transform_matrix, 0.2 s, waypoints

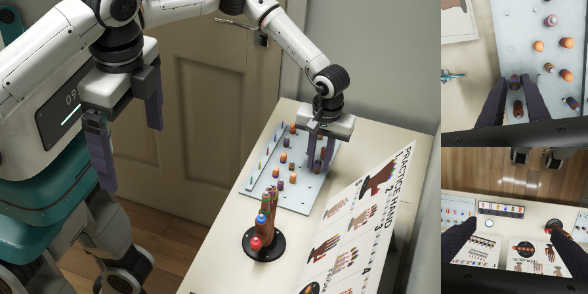R 360 -139 477, 0 0 -100, 0 100 0, 128. L 543 365 39, 0 0 -100, -100 -2 0, 27. Base. Camera 729 -650 1094, -29 65 -70, 92 40 -1
right matrix: -1.000 0.000 0.000 0.360 0.000 1.000 0.000 -0.139 0.000 0.000 -1.000 0.477; gripper: 0.128
left matrix: 0.017 -1.000 -0.001 0.543 -1.000 -0.017 -0.002 0.365 0.002 0.001 -1.000 0.039; gripper: 0.027
base: 0.000 0.000 0.000

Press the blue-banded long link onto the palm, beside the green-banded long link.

left matrix: 0.027 -1.000 0.001 0.544 -1.000 -0.027 0.003 0.365 -0.003 -0.001 -1.000 0.039; gripper: 0.000
